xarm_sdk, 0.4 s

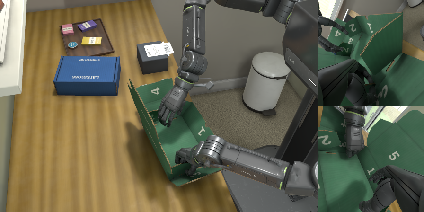R 545 -68 82, 6 -2 -100, 83 56 3, 54, tips 13 9 105, 17 75 106, 4 78 105, -11 79 102, -23 79 90. L 569 99 14, 29 14 -95, -2 99 14, 0, tips 12 -27 91, 17 -39 88, 5 -38 53, -9 -37 47, -18 -35 43. Base. Camera 857 609 958, -24 -63 -74, -94 34 1
right.set_servo_cartesian([545.4, -68.5, 81.7, 178.0, 2.9, 123.8])
right.set_gripper_position(574)
right.move_thumb(12.7, 9.4, 104.7)
right.move_index(17.2, 74.8, 106.4)
right.move_middle(3.6, 78.0, 104.9)
right.move_ring(-10.5, 78.9, 102.4)
right.move_little(-23.5, 78.5, 90.2)
left.set_servo_cartesian([568.8, 99.3, 13.9, 171.4, 16.9, 178.8])
left.set_gripper_position(0)
left.move_thumb(12.1, -27.2, 91.3)
left.move_index(17.1, -38.7, 87.8)
left.move_middle(5.4, -38.3, 52.7)
left.move_ring(-8.6, -37.0, 47.1)
left.move_little(-18.4, -34.7, 42.6)
base.move(0.0, 0.0, 0.0)

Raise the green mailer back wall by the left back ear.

right.set_servo_cartesian([523.5, -97.4, 117.5, 176.5, 11.4, 140.3])
right.set_gripper_position(354)
right.move_thumb(12.8, 15.0, 104.4)
right.move_index(17.3, 62.3, 105.4)
right.move_middle(3.6, 59.8, 105.3)
right.move_ring(-10.5, 61.0, 102.4)
right.move_little(-23.0, 62.0, 91.9)
left.set_servo_cartesian([568.7, 99.1, 12.1, 171.7, 16.8, 178.9])
left.move_thumb(17.3, -51.0, 75.5)
left.move_index(20.3, -26.7, 77.6)
left.move_middle(5.4, -38.2, 52.7)
left.move_ring(-8.8, -36.6, 47.2)
left.move_little(-18.0, -34.8, 42.5)
